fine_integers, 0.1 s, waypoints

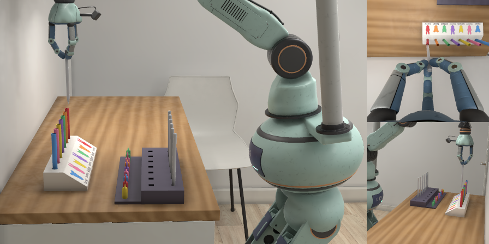R 622 -73 311, 0 0 -100, 51 86 0, 2, tips 0 -7 145, 11 6 146, -7 4 145. Base. Camera 429 1638 558, -9 -96 -26, -100 9 2
62195,-7332,31072,-8339,-30286,77,246,0,-698,14530,1085,606,14573,-733,388,14548,0,0,0

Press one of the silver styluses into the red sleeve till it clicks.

63078,-7528,31169,-8227,-30403,-146,292,0,630,13756,-848,-431,13346,1133,-611,13287,-6,-15,-1
